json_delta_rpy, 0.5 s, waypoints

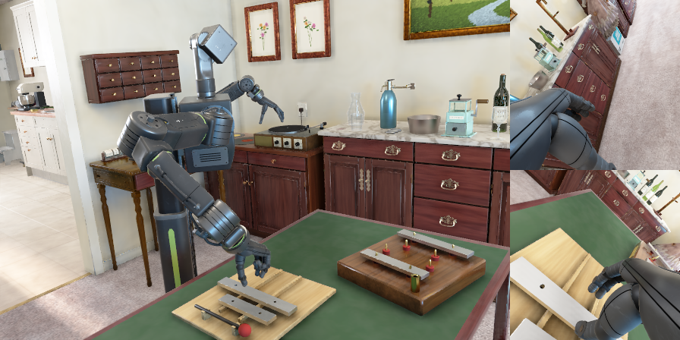R 127 -575 72, 0 0 -100, 74 67 0, 38, tips 13 14 104, 20 65 105, 5 65 105, -8 34 55, -18 33 50. L 319 453 282, 0 0 -100, -100 0 0, 81, tips 13 10 103, 18 -89 104, 3 -90 105, -11 -90 102, -24 -88 86. Base. Camera 87 -1487 568, 7 96 -25, 99 -9 -7

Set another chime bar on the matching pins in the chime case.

{"right": {"position": {"x": 1.6, "y": -0.4, "z": -43.2}, "thumb": {"thumb_x": -0.1, "thumb_y": 0.3, "thumb_z": 0.0}, "index": {"index_x": 0.0, "index_y": 0.1, "index_z": 0.0}, "middle": {"middle_x": 0.0, "middle_y": 0.2, "middle_z": 0.0}, "ring": {"ring_x": 0.0, "ring_y": 0.0, "ring_z": -0.6}, "little": {"little_x": 0.2, "little_y": 0.0, "little_z": 0.1}}}
